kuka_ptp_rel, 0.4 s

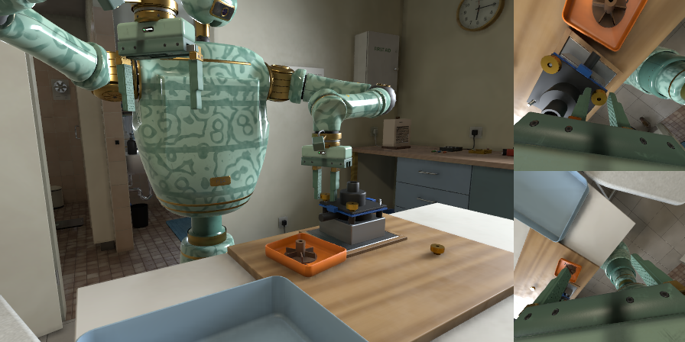R joints 116 45 -92 112 -112 119 -113, 413 -190 337, 0 0 -100, -64 -77 0, 110. L joints 78 52 -90 128 105 -103 45, 353 197 120, 1 -1 -100, -90 -44 0, 31. Torso joints 379. Base. Camera 946 -285 309, -88 44 -17, 45 89 -2

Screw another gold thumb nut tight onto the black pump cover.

L: PTP_REL {A1 2.40, A2 -0.14, A3 -2.77, A4 0.13, A5 -0.51, A6 1.83, A7 45.71}
